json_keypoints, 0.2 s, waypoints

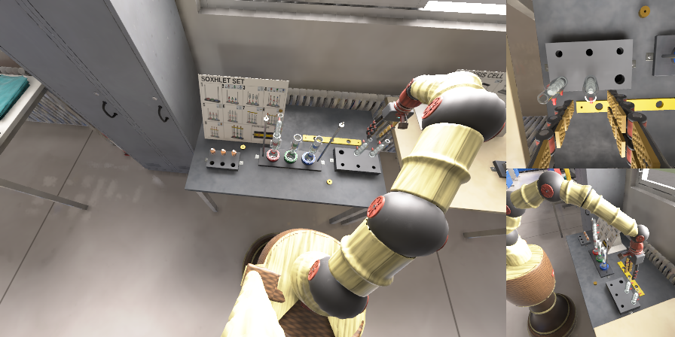R 728 -201 954, 0 0 -100, -19 98 0, 50. Base. Camera 38 207 1737, 40 12 -91, 29 -96 0
{"arm": {"points": [728.2, -201.0, 1073.7, 735.0, -235.5, 953.8, 721.6, -166.5, 953.7]}, "base": [0.0, 0.0, 0.000]}

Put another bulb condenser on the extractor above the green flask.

{"arm": {"points": [728.0, -200.8, 1064.1, 733.4, -228.5, 944.1, 722.7, -173.3, 944.1]}, "base": [-0.1, 0.1, 0.000]}
